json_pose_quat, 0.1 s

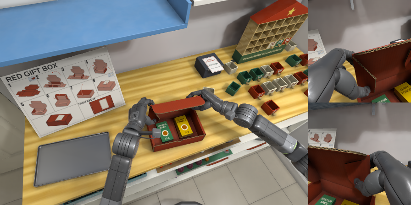R 552 -121 140, 37 68 -64, 90 -8 43, 7, tips 15 38 122, 22 64 124, 5 54 124, -10 43 56, -22 42 51. L 571 46 143, 25 -60 -76, -90 15 -42, 55, tips 15 -12 125, 24 -82 125, 7 -82 125, -10 -40 66, -22 -39 59. Base. Camera 207 198 795, 51 -23 -83, -38 -92 2
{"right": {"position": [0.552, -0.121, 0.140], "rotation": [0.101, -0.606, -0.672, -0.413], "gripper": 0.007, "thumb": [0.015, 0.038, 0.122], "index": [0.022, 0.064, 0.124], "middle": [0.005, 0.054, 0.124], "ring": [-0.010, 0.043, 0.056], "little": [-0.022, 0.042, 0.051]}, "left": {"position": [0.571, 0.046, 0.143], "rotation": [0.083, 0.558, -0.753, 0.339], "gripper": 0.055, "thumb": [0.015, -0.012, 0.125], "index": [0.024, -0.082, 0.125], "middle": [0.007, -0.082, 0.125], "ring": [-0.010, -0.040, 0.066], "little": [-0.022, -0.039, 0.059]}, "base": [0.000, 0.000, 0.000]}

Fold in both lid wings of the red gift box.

{"right": {"position": [0.540, -0.118, 0.131], "rotation": [0.071, -0.598, -0.671, -0.432], "gripper": 0.000, "thumb": [0.016, 0.046, 0.119], "index": [0.022, 0.061, 0.123], "middle": [0.005, 0.042, 0.119], "little": [-0.022, 0.042, 0.052]}, "left": {"position": [0.564, 0.053, 0.133], "rotation": [0.070, 0.551, -0.753, 0.354], "thumb": [0.016, -0.012, 0.125], "index": [0.024, -0.081, 0.125], "middle": [0.007, -0.081, 0.125], "ring": [-0.010, -0.041, 0.066], "little": [-0.021, -0.039, 0.059]}}
